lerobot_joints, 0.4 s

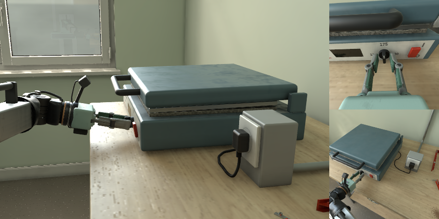R joints 12 83 231 237 -79 -76 -85, 952 -420 43, 1 -98 -21, -100 -1 0, 30. Torso joints 617. Camera 55 -343 320, 94 -20 -26, -20 -98 1
{"j1.pos": 12.4, "j2.pos": 82.8, "j3.pos": 231.3, "j4.pos": 236.8, "j5.pos": -79.0, "j6.pos": -75.7, "j7.pos": -85.4, "grip.pos": 31, "t1.pos": 617.5}

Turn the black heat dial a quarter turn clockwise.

{"j1.pos": 11.4, "j2.pos": 83.0, "j3.pos": 229.3, "j4.pos": 234.8, "j5.pos": -78.9, "j6.pos": -76.7, "j7.pos": -85.4, "grip.pos": 73, "t1.pos": 617.5}
